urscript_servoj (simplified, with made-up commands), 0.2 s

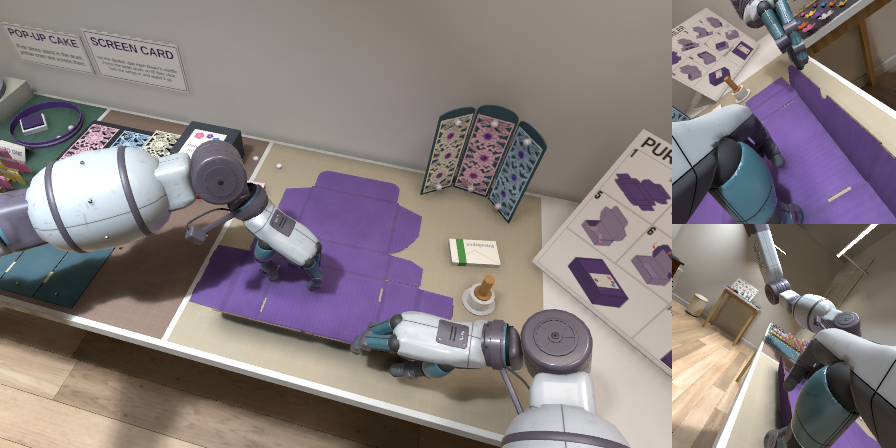R joints 24 46 -4 92 113 -85 -85, 540 -330 65, 3 51 -86, 2 86 51, 35, tips 21 20 153, 22 96 154, 8 55 93. L joints 70 17 -67 82 75 -62 -39, 667 -144 22, 1 0 -100, 0 100 0, 33, tips 21 -21 153, 21 -96 154, 9 -54 89. Torso joints 512. Base. Camera 236 -320 745, 62 14 -77, 26 -97 3
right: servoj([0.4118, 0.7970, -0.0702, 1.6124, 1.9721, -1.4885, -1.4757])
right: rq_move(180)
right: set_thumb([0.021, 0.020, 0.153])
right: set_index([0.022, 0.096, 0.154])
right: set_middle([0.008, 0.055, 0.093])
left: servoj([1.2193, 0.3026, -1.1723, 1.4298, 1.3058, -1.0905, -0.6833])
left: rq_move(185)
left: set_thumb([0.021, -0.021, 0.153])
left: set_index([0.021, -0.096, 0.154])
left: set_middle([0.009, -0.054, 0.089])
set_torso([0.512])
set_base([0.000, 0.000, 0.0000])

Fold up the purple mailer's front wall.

right: servoj([0.4912, 0.7412, -0.0935, 1.4581, 2.0453, -1.5926, -1.5651])
right: set_index([0.021, 0.096, 0.154])
left: servoj([1.2091, 0.3003, -1.1751, 1.4107, 1.3071, -1.0804, -0.7054])
left: rq_move(219)
left: set_thumb([0.022, -0.028, 0.153])
left: set_index([0.022, -0.087, 0.154])
left: set_middle([0.009, -0.054, 0.085])
set_torso([0.511])
set_base([0.000, 0.000, 0.0004])
